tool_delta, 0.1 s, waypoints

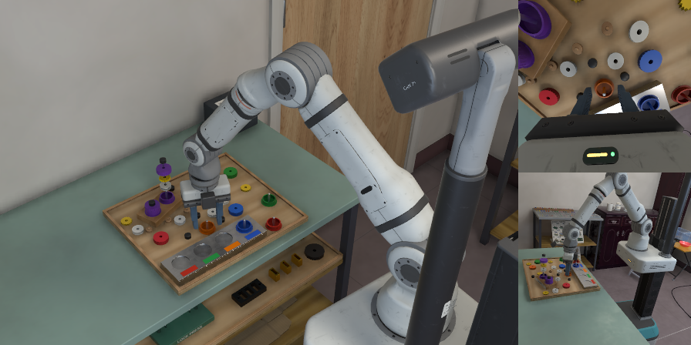R -121 1123 1206, 0 100 0, 97 0 25, 48. Base. Camera 1161, 0 63 78, 100 0 0

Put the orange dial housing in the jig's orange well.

R500500507500500499500 B499500500
